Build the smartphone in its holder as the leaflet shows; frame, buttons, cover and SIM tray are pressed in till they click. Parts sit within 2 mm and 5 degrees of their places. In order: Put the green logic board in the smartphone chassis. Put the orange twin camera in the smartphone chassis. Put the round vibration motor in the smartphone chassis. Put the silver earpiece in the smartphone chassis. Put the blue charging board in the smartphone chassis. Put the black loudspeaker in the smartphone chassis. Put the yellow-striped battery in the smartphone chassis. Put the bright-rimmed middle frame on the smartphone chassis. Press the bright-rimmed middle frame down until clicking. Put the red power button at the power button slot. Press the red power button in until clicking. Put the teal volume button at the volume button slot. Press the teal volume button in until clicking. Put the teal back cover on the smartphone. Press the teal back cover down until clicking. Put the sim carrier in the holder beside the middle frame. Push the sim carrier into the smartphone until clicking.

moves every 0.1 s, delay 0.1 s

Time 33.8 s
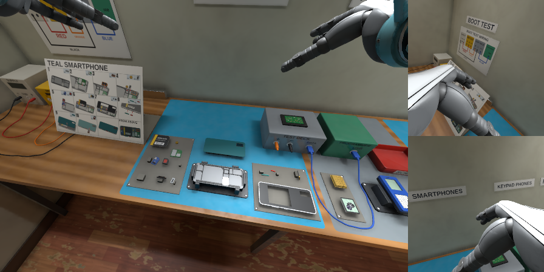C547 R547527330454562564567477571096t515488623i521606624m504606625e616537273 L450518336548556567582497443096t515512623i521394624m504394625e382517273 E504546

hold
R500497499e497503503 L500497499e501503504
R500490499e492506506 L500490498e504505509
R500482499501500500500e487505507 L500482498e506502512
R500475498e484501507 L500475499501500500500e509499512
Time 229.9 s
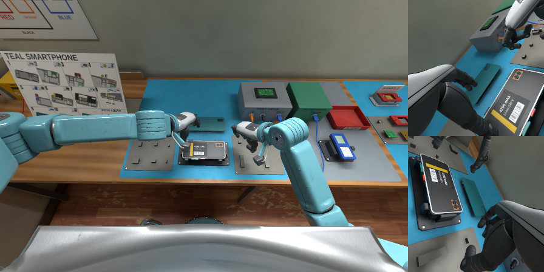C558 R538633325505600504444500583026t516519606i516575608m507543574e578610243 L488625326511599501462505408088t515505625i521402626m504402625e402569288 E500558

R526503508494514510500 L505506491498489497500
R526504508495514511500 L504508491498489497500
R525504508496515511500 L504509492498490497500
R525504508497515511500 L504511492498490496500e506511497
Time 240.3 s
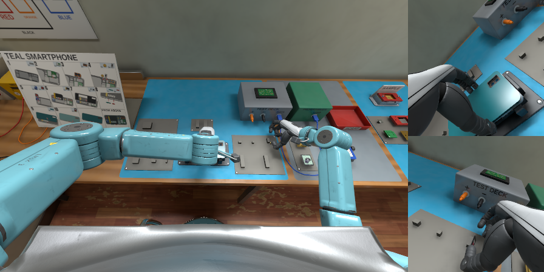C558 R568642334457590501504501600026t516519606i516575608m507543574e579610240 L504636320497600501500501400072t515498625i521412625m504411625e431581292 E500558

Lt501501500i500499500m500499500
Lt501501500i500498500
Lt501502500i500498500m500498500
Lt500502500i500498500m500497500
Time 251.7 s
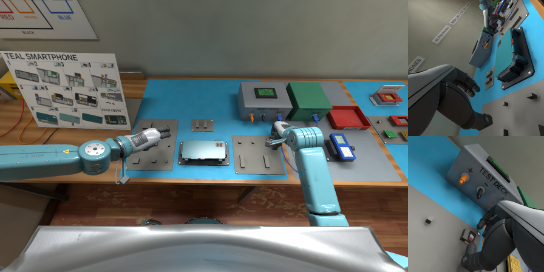C558 R572647335500600503517497599020t517522606i517572608m507543574e576611239 L459629324509586551419536454051t515486625i521420625m504420626e377559265 E500558

R500506500
R500503500500500500500
hold
Rt500499500
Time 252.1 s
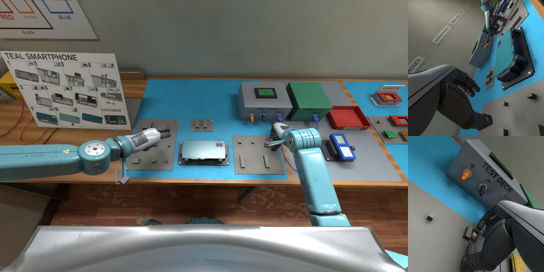C558 R573649335501600502517497598020t517522606i517572608m507543574e578611239 L459629324509586551419536454051t515486625i521420625m504420626e377559265 E500558

R500501500t500503500i500497500
Rt500505500i500495500
Ri500495500
Ri501495500
Rt500499500i500499500
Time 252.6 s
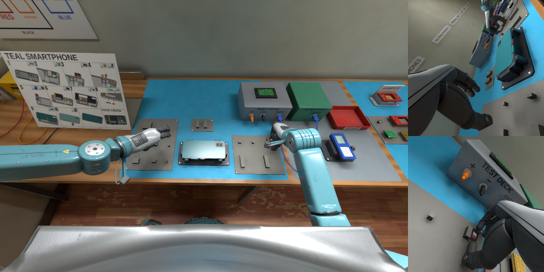C558 R573649335501600502517498598015t517526606i517568608m507543574e578611238 L459629324509586551419536454051t515486625i521420625m504420626e377559265 E500558

Ri500498499
Rt500501499i500497498m500500497
hold
Rt500503499i500497499m500500497
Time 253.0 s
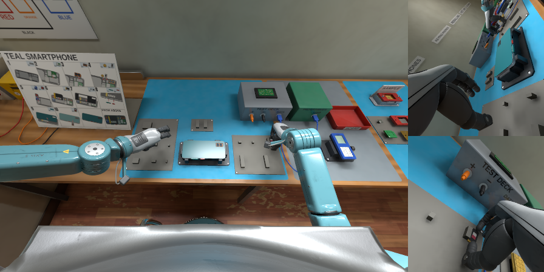C558 R573649335501600502517498598015t517525606i517566607m507543573e578611238 L459629324509586550419536454051t515486625i521420625m504420626e377559265 E500558

Ri500497500m500500497
Rt500502500m500500497
Rt500502500i500498500m500500497
R501499500t501502500i500498500m500500497
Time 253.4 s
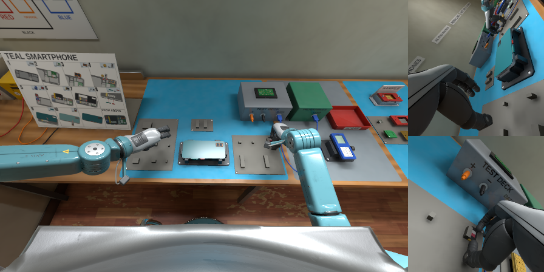C558 R573649335501600502517498598010t517528605i518563606m507544569e578611238 L459629324509586550419536454051t515486625i521420625m504420626e377559265 E500558

R501497500t501502500m500500497
R501495500t500502500i500498501m500501498
R501494500t500502500m500501498
R500493500t500504501i500497502m499500509
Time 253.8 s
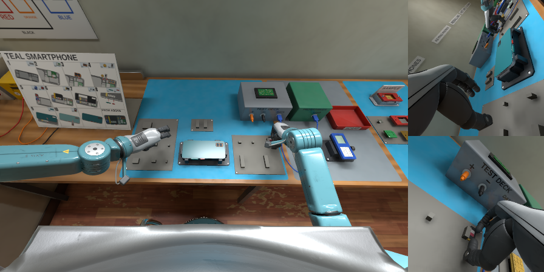C558 R573648335501600502517498598007t517530605i518560606m507544565e578611238 L459629324509586550419536454051t515486625i521420625m504420626e377559265 E500558

R499492500t500504501i500496501
Rt500504501i500496501
R500498499t500503500i501495500
Rt500503500i501495500m500500501
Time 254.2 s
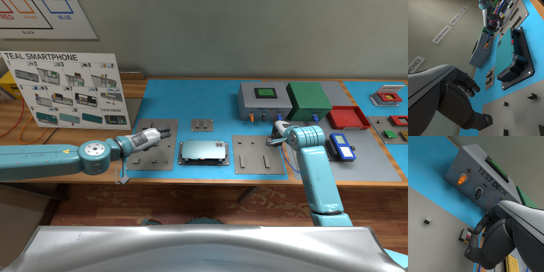C558 R573645335501600502517497598001t517534607i518557608m506543573e578611239 L459629324509586551419536454051t515486625i521420625m504420626e377559265 E500558

Rt500503500i501495499
Rt500503500
R500502501501499500500t500503500
R499504503503498500500t500504500
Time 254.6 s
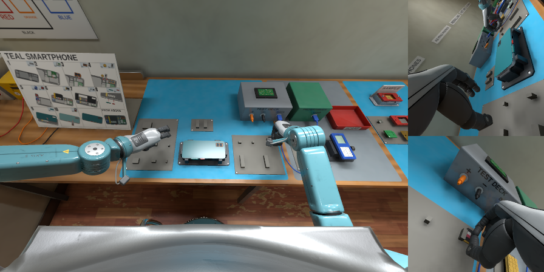C558 R573645335501600502517498598000t518538607i519552608m506543574e578611239 L459629324509586550419536454051t515486625i521420625m504420626e377559265 E500558

R499505504504498499500t500505500
R498505504504498499500t500502499i500498499m500500499
R499505503503498500500t500502498i500497498m500500497
R500505502
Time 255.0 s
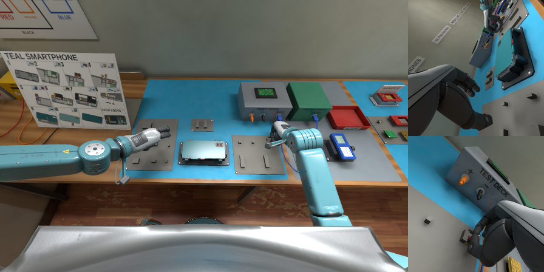C558 R572647336501600507514493599000t517541607i519552608m506543574e578611238 L459629324509586550419536454051t515486625i521420626m504420626e377559265 E500558

R500504500t501502498m500500497
R500502498m500500497
R500501495
R501501494m500500498
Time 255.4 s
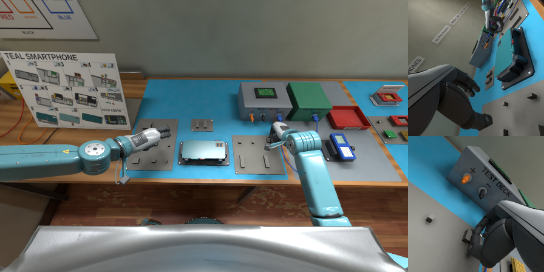C558 R572648336501600509513491599000t518540606i519551607m506543570e579611237 L459629324509586550419536454051t515486625i521420625m504420626e377559265 E500558

R501501492t500501499
R500500491
R500500490i500498499
R500500490
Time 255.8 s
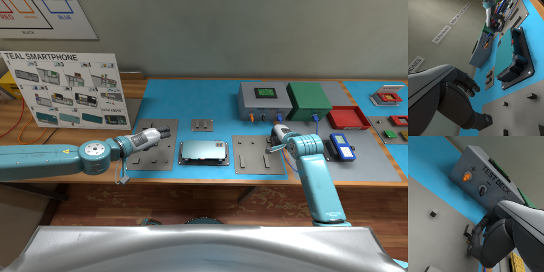C558 R572648333501600509513491599000t517540606i519551607m506544568e579611234 L459629324509586550419536454051t515486625i521420625m504420626e377559265 E500558

R499501490i500499499
R498501490
R496500492
R494500494
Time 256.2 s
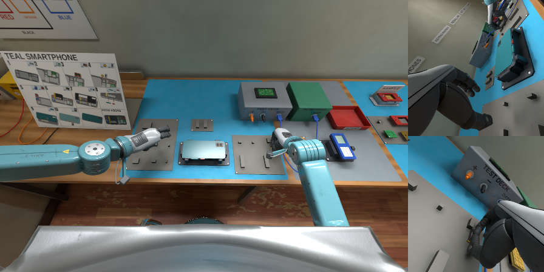C558 R572648329501600509513491599000t517540606i519551607m506543568e579611229 L459629324509586550419536454051t515486625i521420625m504420626e377559265 E500558

R492500496
R492500497
R494498497
R495495498500499500500
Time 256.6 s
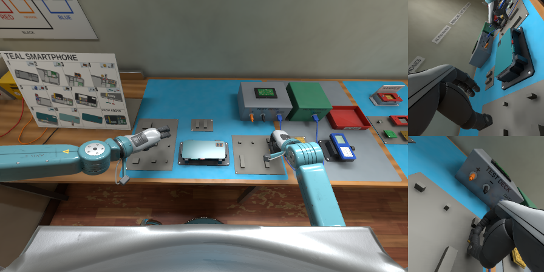C558 R570648327501600509514491599000t517540606i519552607m506543568e577611228 L459629324509586550419536454051t515486625i521420625m504420626e377559265 E500558

R496491500
R499487501
R500488500
R500492500
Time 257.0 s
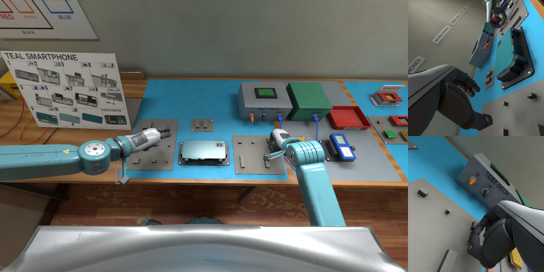C558 R569645326501600509513491599000t517540606i519551607m506543568e577611228 L459629324509586550419536454051t515486625i521420625m504420626e377559265 E500558

hold
hold
hold
R500499500500496499500t500501500i500499500
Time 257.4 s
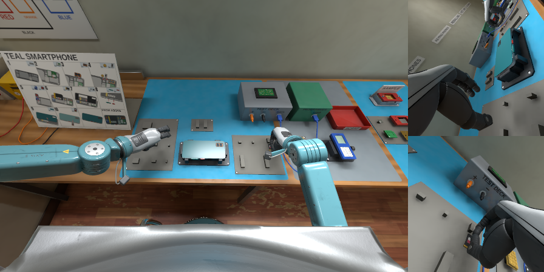C558 R569643326501600509513491599000t517540606i519551607m506543568e578611228 L459629324509586550419536454051t515486625i521420625m504420626e377559265 E500558

R500499500500491498500t500497500i499504500m500500502
R500499500499486496500t500490502i499512501m500500505
R500500499499483496500t500487502i498515501m500500505
R500499499500481496500t500490500
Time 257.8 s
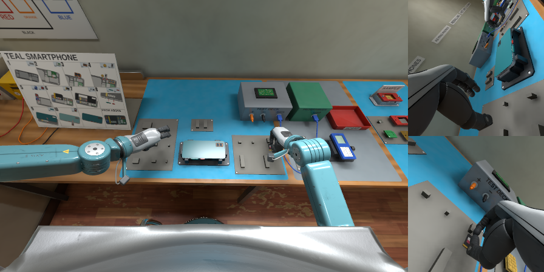C558 R569642326504600508501492600000t517536606i519556607m506543570e582610229 L459629324509586551419536454051t515486625i521420625m504420626e377559265 E500558

R500500499500481496500i499506500m500500502
R500500500501481495500
R499500499501481495500
R500500499501482496500
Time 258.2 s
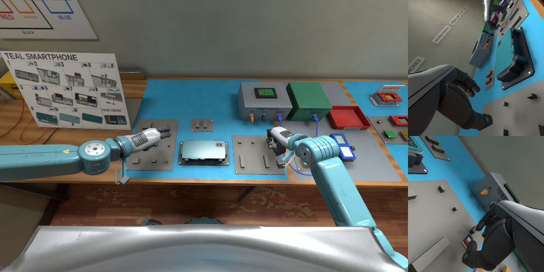C558 R569642326508599510473492596014t517527606i517568608m506543574e593606230 L459629324509586550419536454051t515486625i521420625m504420626e377559265 E500558

R500500499501482496500t500501500i500499500
R500500499502482496500
R500500499502481496500
R500500499502481496500
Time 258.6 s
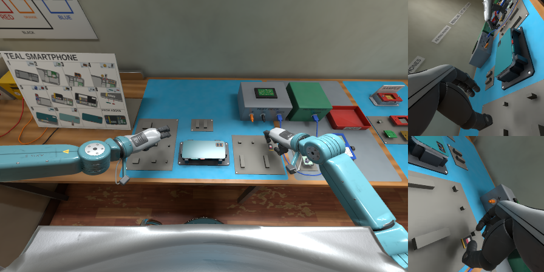C558 R569642326511598515447493585013t517527606i517567608m506543574e603600232 L459629324509586550419536454051t515486625i521420626m504420626e377559265 E500558

R500500498502482497500
R500500498503482497500
R501500499503481497500
R501500499503481497500
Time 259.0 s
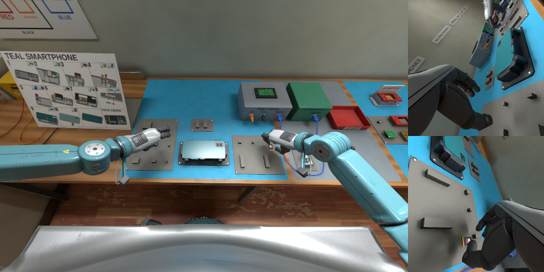C558 R569642326512597522426494567013t517527606i517567608m506543574e611594235 L459629324509586551419536454051t515486625i521420625m504420626e377559265 E500558

R501500499504482497500
R500500499504482497500
R500500499504481498500e507491507
R501500498504481498500
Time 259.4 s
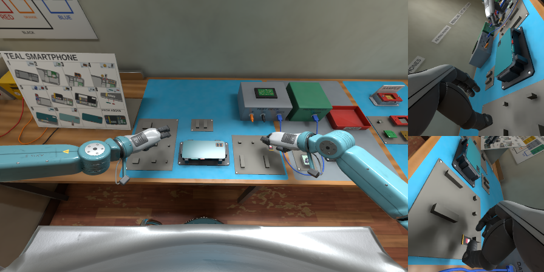C558 R569642325509595530410495544013t517527606i517567608m506543574e617588239 L459629324509586551419536454051t515486625i521420625m504420626e377559265 E500558

R501500499504481498500
R501500499504482498500
R501500499504483499500
R501501499503486499500
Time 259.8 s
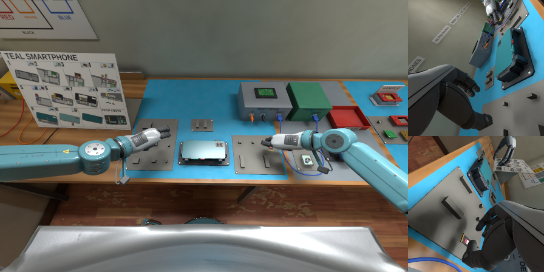C558 R569642325502593537402495518013t517527606i517567608m506543574e619585242 L459629324509586550419536454051t515486625i521420625m504420626e377559265 E500558

R501501499502490500500
R500500500502495500500
R500500500501498500500
hold
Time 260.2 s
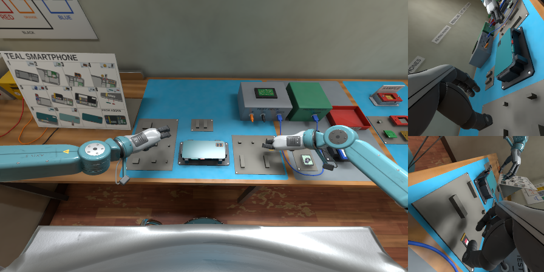C558 R569642325497591541400495502013t517527606i517567608m506543574e619584243 L459629324509586550419536454051t515486625i521420625m504420626e377559265 E500558

hold
R500509499500499499500
R500517498
R500516499
